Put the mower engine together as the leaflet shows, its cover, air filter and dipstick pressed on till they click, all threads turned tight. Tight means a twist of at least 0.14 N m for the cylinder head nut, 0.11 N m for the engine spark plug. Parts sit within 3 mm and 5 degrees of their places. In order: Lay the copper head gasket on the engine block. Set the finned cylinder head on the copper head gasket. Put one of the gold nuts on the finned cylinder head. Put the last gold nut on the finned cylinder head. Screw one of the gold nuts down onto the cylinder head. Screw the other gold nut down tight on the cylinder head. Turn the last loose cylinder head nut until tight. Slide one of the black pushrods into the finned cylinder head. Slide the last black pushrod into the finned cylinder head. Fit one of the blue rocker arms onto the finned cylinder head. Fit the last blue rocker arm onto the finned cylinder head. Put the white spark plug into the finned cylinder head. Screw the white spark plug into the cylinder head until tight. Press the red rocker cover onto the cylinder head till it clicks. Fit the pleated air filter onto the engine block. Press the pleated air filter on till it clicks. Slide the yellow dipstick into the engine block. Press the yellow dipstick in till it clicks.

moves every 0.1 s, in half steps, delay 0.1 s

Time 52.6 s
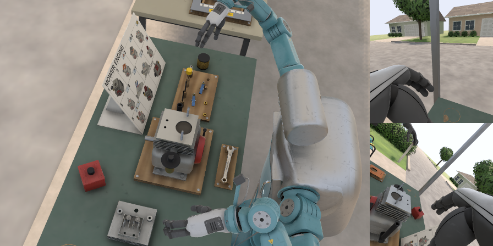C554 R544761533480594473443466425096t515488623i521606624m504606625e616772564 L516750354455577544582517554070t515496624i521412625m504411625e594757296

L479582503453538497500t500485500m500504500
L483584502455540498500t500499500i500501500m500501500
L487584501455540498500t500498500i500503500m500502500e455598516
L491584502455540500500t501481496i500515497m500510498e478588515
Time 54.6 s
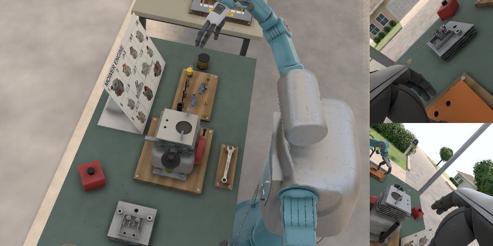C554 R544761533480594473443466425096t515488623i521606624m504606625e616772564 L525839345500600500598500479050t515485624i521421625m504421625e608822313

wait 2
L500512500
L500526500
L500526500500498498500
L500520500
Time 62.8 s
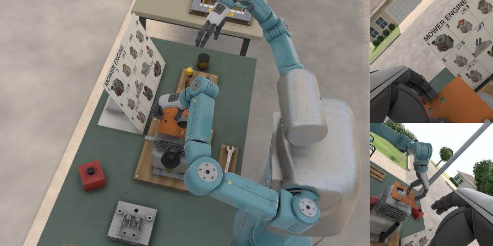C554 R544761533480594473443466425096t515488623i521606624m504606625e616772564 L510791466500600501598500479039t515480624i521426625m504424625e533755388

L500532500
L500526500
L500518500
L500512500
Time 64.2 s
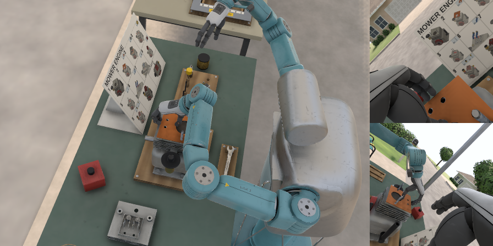C554 R544761533480594473443466425096t515488623i521606624m504606625e616772564 L510799466500600501598500480049t515485624i521420625m504420625e532760388

Lt500501500
L500492500t500498500
L500482500
L500470500e504478501
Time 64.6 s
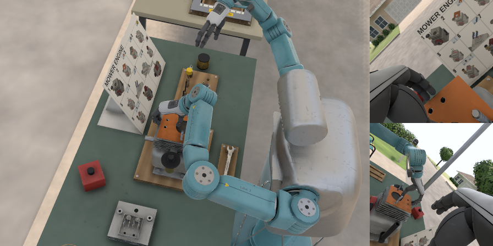C554 R544761533480594473443466425096t515488623i521606624m504606625e616772564 L510798466500600501598500480054t515488624i521419625m504419625e532760388

L500460500e506472501
L500458500
L500464500
L500476500
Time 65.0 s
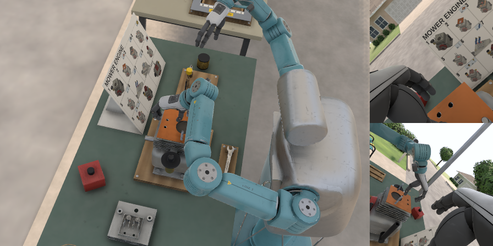C554 R544761533480594473443466425096t515488623i521606624m504606625e616772564 L510791466500600501598500480053t515487624i521419625m504419625e533755388

hold
hold
hold
L494492482503500505500t500506500i500495500m500494500
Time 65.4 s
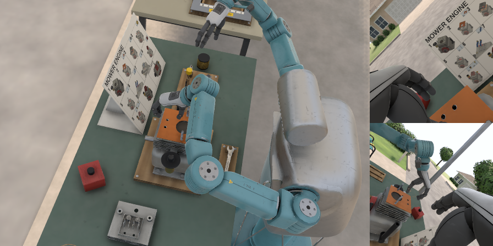C554 R544761533480594473443466425096t515488623i521606624m504606625e616772564 L510788466500600501598500480053t515487624i521419625m504419625e533753388

L487484458508500510500t500511500i500489500m500489500
L479480433513500515500t500514500i500486500m500486500
L474486418516500520500m500491500
L471510407515500522500e493522381
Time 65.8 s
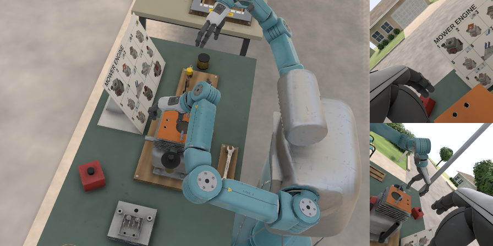C554 R544761533480594472443466425096t515488623i521606624m504606625e616772564 L507785458493600506598508480072t515497624i521409625m504409625e531754378

L468536402511500521500i500499500e501532381
L468554402506500518500e510542389
L469558404501500513500e518544399
L469560406497498505500e524540409
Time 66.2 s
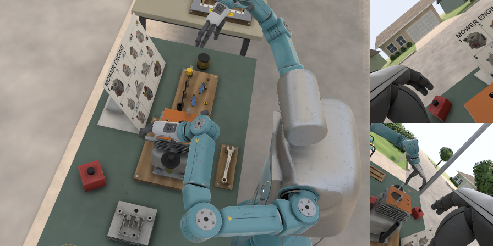C554 R544761533480594472443466425096t515488623i521606624m504606625e616772564 L500791438477596515595526481082t515502624i521405625m504405625e531761353

L468564410494498499500e528538418
L467568412491500494500e531532429
L467568414490500489500e533526438
L467568414489500485500e531522448
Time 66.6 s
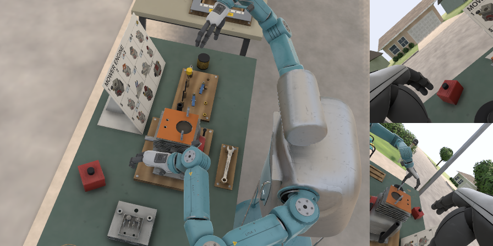C554 R544761533480594472443466425096t515488623i521606624m504606625e616772564 L493805418477597511595525481082t515502624i521405625m504405625e538769334

L466568416490500483500e529518455
L469564423491500479500
L471552431492498480500
L478548444494498482500
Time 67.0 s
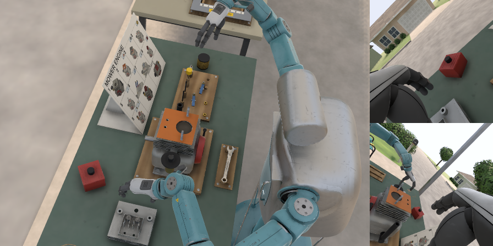C554 R544761533480594473443466425096t515488623i521606624m504606625e616772564 L486819399489599504597512479082t515502624i521405625m504405625e544773324

L481542457495500486500
L489536475496500493500
L495528488499500498500
L499516498
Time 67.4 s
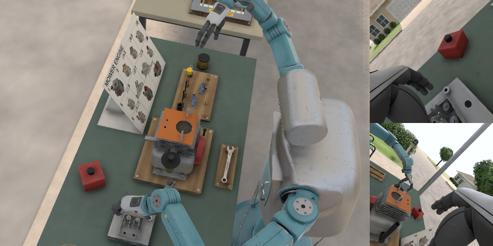C554 R544761533480594473443466425096t515488623i521606624m504606625e616772564 L483829390500600500598500479082t515502624i521405625m504405625e546776322

hold
L500500500
hold
L500502500
L500514500
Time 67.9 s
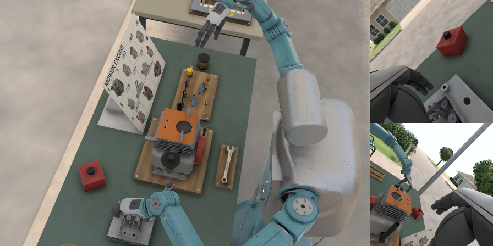C554 R544761533480594473443466425096t515488623i521606624m504606625e616772564 L483831389500600500598500479082t515502624i521405625m504405625e546777322

L500530500
L500538502498500500500
L500540500e496510507
L498534500
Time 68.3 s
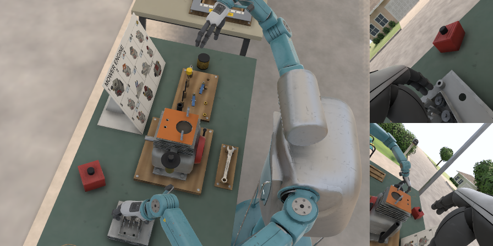C554 R544761533480594473443466425096t515488623i521606624m504606625e616772564 L483837389500600500598500479082t515502624i521405625m504405625e546779322

L500526500
hold
L500504500
Lm500499500
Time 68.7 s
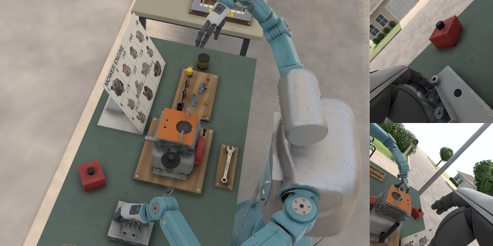C554 R544761533480594473443466425096t515488623i521606624m504606625e616772564 L483841389499600500598500479082t515502624i521405625m504405625e546780323

L500502500500500498500
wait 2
Lt500497500i500503500m500503501
Lt500494500i500505500m500505500
Li500505500
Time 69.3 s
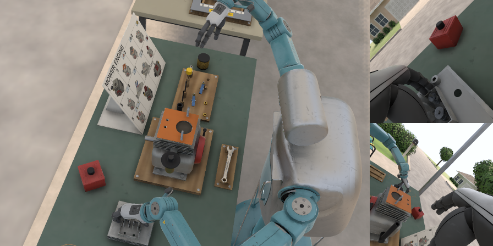C554 R544761533480594473443466425096t515488623i521606624m504606625e616772564 L483841389500600500598500479081t515501624i521405625m504405625e546781323

Lt500495500i500505500m500505500
Lt500495500i500505500m500505500
Lt500499500i500505500m500505500
Li500501500m500505500
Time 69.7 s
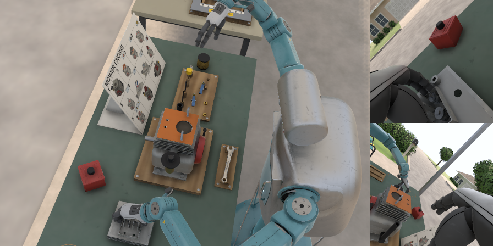C554 R544761533480594473443466425096t515488623i521606624m504606625e616772564 L483841389500600500598500479070t515496624i521411625m504410625e546780323

Lt500498500i500501500m500500501
Lt501476499i499515500m500507500
Lt503454491i499529496m500514498
Lt505441481i499540491m500521496
hold
Lt506442480i499541490m501522496
hold
L500500500
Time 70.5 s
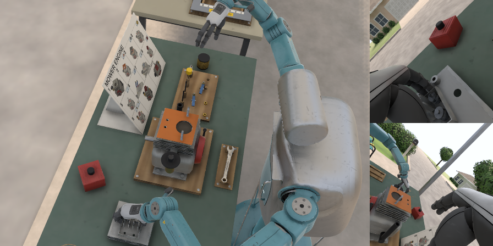C554 R544761533480594473443466425096t515488623i521606624m504606625e616772564 L483841389500600500598500479065t515493625i521413625m504412625e546780323

L500498500
L500496500
L500492500
L498488500
L498482501
L500476502
L500470502
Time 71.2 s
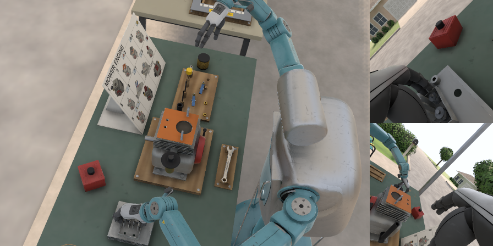C554 R543761533480594473443466425096t515488623i521606624m504606625e616772564 L483841389501600499598499479065t515493625i521413625m504412625e545780323

L500470502
L500462502
L500464502
L500474500
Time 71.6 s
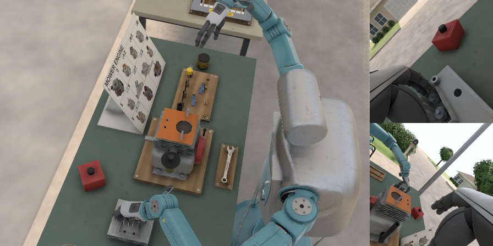C554 R543761533480594473443466425096t515488623i521606624m504606625e616772564 L483836389501600500598499479065t516493625i521413625m504413625e546779322

hold
hold
hold
L504476509500506500500
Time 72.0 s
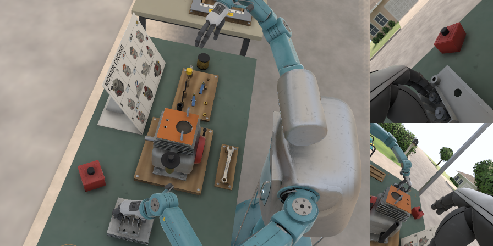C554 R543761533480594473443466425096t515488623i521606624m504606625e616772564 L483834389500600500598499479065t516493625i521413625m504413625e546778322

L510460519500510500500
L513442530500516502500
L518432537500522500500t504442479e492470506
L521422542500526500500e492464508
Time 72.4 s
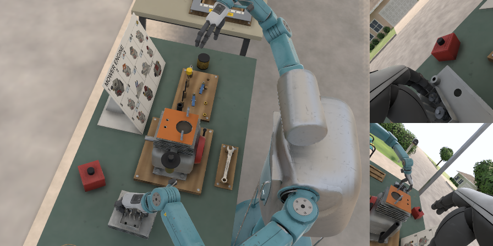C554 R543761533480594473443466425096t515488623i521606624m504606625e616772564 L485827394500600500595500470065t516493625i521413625m504413625e545776323

L524416545500528500500e491464512
L524410547500528500500e490464514
L523412549500528500500e487466522
L525414549500528500500e486466525
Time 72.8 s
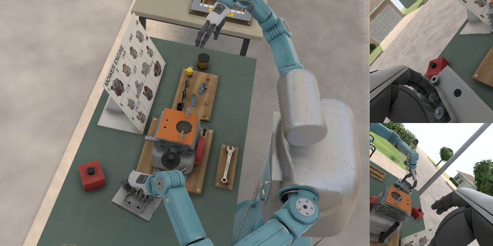C554 R544761533480594473443466425096t515488623i521606624m504606625e616772564 L489810403500600499587499451065t515493625i521413625m504412625e543768325

L525416551500530500500e488462526
L526422554500532500500e487466528
L528428556500534500500e486470532
L528438556500534500500e486476534
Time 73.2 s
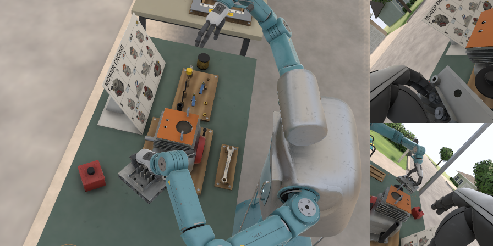C554 R544761533480594473443466425096t515488623i521606624m504606625e616772564 L495794415500600499573499432065t515493625i521413625m504412625e540761331

L528442556500532500500e484478539
L528446556500532500500e484482543
L528448556500534500500e486482544
L528452556500534500500e487482546
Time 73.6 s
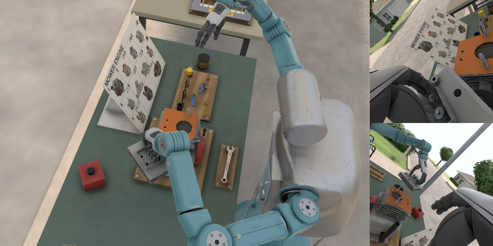C554 R543761533480594473443466425096t515488623i521606624m504606625e616772564 L501784427500600499554499416065t515493625i521413625m504412625e536757340

L528454556502534500500e489482547
L530462556500534500500e490484549
L530470556500534500500e490490553
L528476556500532500500e492494550
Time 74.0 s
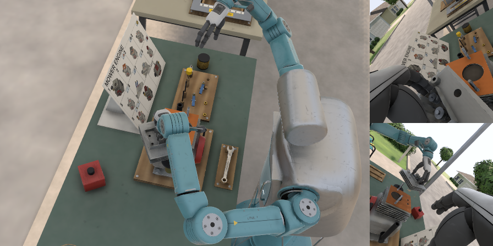C554 R544761533480594473443466425096t515488623i521606624m504606625e616772564 L507777439500600499530499405065t515493625i521413625m504412625e533754351

L528482554500532500500e493494554
L528486554500534500500e495496554
L530492554500534500500e497496557
L527492552500530500500
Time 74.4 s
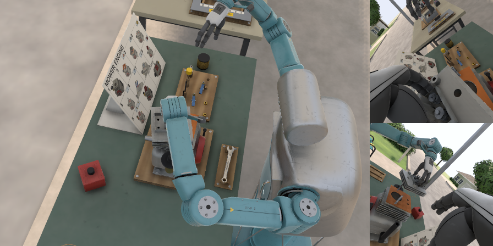C554 R544761533480594473443466425096t515488623i521606624m504606625e616772564 L513775451500600499505499400065t515493625i521413625m504412625e531753363

L524490547502528500500
L521492540502524500500
L517492533500520500500
L513492524500514502500
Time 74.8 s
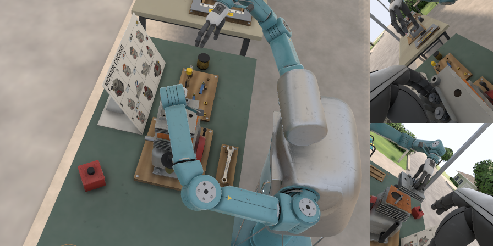C554 R544761533480594473443466425096t515488623i521606624m504606625e616772564 L517775461500600499485499401065t515493625i521413625m504412625e531754374

L510494517500510502500
L506494508
hold
hold
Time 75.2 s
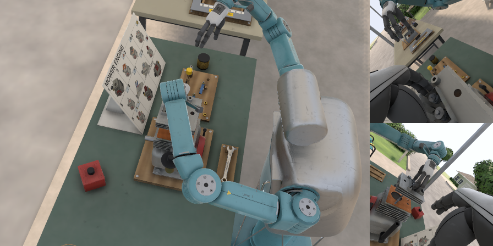C554 R544761533480594473443466425096t515488623i521606624m504606625e616772564 L519775464499600499479499402065t515493625i521413625m504412625e532754379

L504498499502498500500
L505504497
L503506497502498500500
L500504498
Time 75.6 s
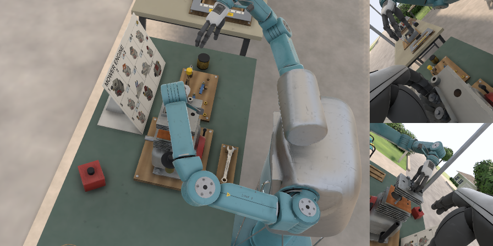C554 R544761533480594473443466425096t515488623i521606624m504606625e616772564 L519777464499600500480499402065t515493625i521413625m504412625e531755378

L502502500
L502502500
hold
L502494499
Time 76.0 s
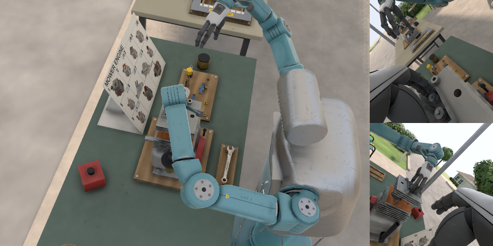C554 R544761533480594473443466425096t515488623i521606624m504606625e616772564 L519780464499600500480500402065t515493625i521413625m504412625e531757377

hold
hold
hold
hold
L500502500t506442479m499522495
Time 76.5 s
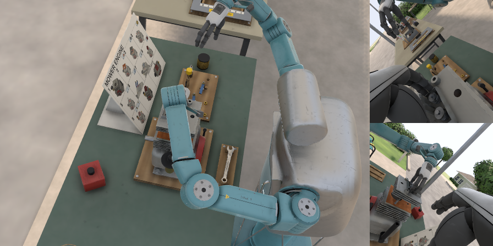C554 R543761533480594473443466425096t515488623i521606624m504606625e616772564 L519780464499600500480500402065t515493625i521413625m504412625e531757377

L502516500
L500526500
L500526500498500500500
L500524500e499510496
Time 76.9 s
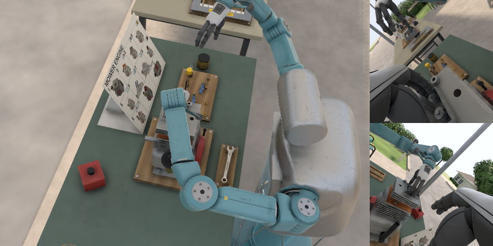C554 R543761533480594473443466425096t515488623i521606624m504606625e616772564 L519784464499600500480500402065t515493625i520413625m503412625e530760376

L502518500e499506494
L502510499e499504494
L500504500e501504496
L500498500e500500498
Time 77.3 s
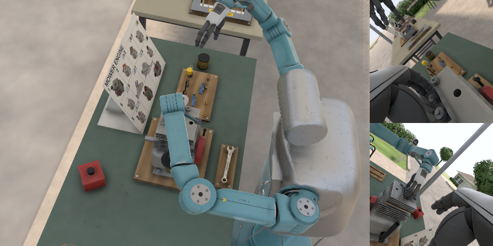C554 R543761533480594473443466425096t515488623i521606624m504606625e616772564 L519790464499600499480499402065t515493625i520413625m503412625e530762375

Le500496500
hold
hold
L500500500t504454489i500532495m501517497
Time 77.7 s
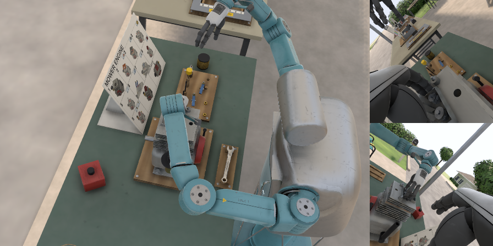C554 R544761533480594473443466425096t515488623i521606624m504606625e616772564 L519791464499600499480499402065t515493625i520413625m503412625e529763375

Lt501484499i500511500m500506500
Lt500501500i500499500m500499500
Lt500501500i500499500
Lt500501500i500498500m500498500
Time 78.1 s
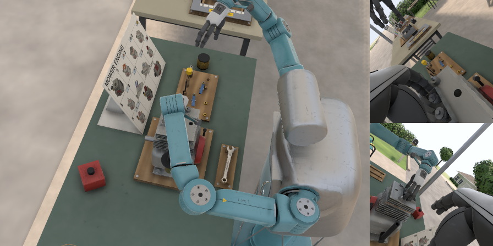C554 R544761533480594473443466425096t515488623i521606624m504606625e616772564 L519791464499600500480499402069t515495625i521412625m503411625e529763375

Lt500501500i500498500m500498500
Lt500503499i500495500m500494500
Lt500509499i500490500m500490500
Li500489500m501489500
Lt500504500i500495500m501493500
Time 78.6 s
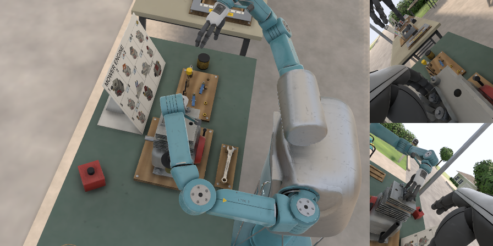C554 R544761533480594473443466425096t515488623i521606624m504606625e616772564 L519791464499600499480499402080t515499624i521405626m503405626e530763375

L502498500i500501500
L500488500t500498501i500504500
L500476500i500504500m500501500
L500466500i500503500m500503500
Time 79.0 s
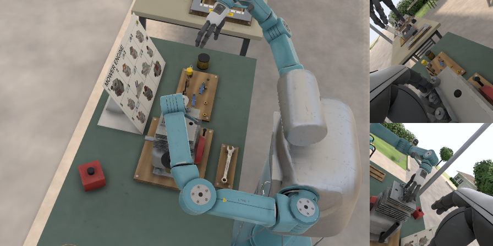C554 R544761533480594473443466425096t515488623i521606624m504606625e616772564 L519790464499600499480499402089t515503624i521401626m504398626e530762376

L502460500t500499500m500504500
L500460500m500504500
L500468500m500504500
L500482498
